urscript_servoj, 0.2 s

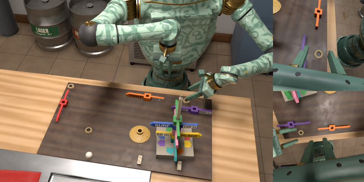R joints 113 32 -90 128 -111 108 -111, 359 -95 1008, 0 0 -100, -14 -99 0, 24. L joints 62 39 -70 115 113 -77 -26, 370 28 865, -25 -63 -74, -93 37 0, 52. Torso joints 273. Base. Camera 1269 -294 1890, -67 6 -74, 9 100 -1
servoj([1.9778, 0.5663, -1.5663, 2.2266, -1.9446, 1.8887, -1.9457]) # right
rq_move(200) # right
servoj([1.0905, 0.6875, -1.2289, 2.0095, 1.9801, -1.3482, -0.4481]) # left
rq_move(135) # left
set_torso([0.273])
set_base([0.000, 0.000, 0.0000])

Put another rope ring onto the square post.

servoj([1.9646, 0.5798, -1.5380, 2.2953, -1.9361, 1.9029, -1.8932]) # right
servoj([1.0415, 0.6773, -1.2276, 2.0003, 1.9715, -1.3216, -0.5096]) # left
set_base([0.000, 0.000, -0.0001])
